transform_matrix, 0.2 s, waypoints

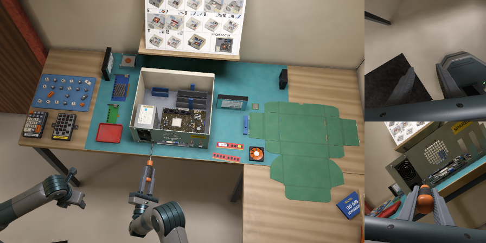R 700 47 895, 100 -3 4, 1 -74 -67, 29. L 499 318 962, 0 0 -100, -12 -99 0, 50. Base. Camera 206 -177 2401, 45 6 -89, 11 -99 -1
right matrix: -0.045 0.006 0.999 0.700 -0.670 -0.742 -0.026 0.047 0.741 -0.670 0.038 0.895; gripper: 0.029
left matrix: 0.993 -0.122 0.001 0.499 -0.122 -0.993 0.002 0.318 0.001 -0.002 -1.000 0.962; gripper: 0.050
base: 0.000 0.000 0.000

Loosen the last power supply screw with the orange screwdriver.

right matrix: -0.045 0.008 0.999 0.701 -0.275 -0.961 -0.005 0.047 0.960 -0.275 0.045 0.896; gripper: 0.020
left matrix: 0.993 -0.122 0.000 0.499 -0.122 -0.993 0.002 0.318 0.000 -0.002 -1.000 0.962
